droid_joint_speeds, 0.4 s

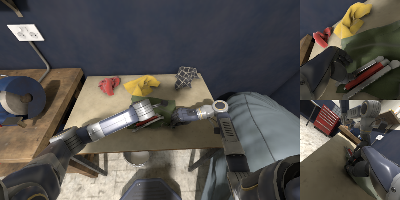R joints 63 27 -58 81 92 -96 -86, 411 -146 823, 0 53 -85, 2 85 53, 0, tips 16 47 123, 22 58 126, 4 44 124, -13 47 122, -28 49 109. L joints 15 48 -79 95 11 -98 82, 482 22 827, 0 -1 -100, -96 -30 0, 30, tips 15 -25 125, 21 -70 126, 4 -69 125, -12 -70 122, -28 -72 109. Torso joints 545. Base. Head -3 50. Camera 110 -5 1402, 64 -3 -77, -5 -100 0

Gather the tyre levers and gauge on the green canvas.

[-0.01, 0.00, 0.00, -0.01, 0.00, 0.00, 0.00, 1.00, 0.000, 0.000, 0.000, 0.000, 0.000, 0.000, 0.000, 0.000, 0.000, 0.000, 0.000, 0.000, 0.000, 0.000, 0.000, 0.01, -0.02, -0.01, -0.05, -0.02, 0.06, -0.01, 0.69, 0.000, 0.000, 0.000, 0.000, 0.000, 0.000, 0.000, 0.000, 0.000, 0.000, 0.000, 0.000, 0.000, 0.000, 0.000, 0.000, 0.000, 0.000, 0.000, 0.00, 0.00]
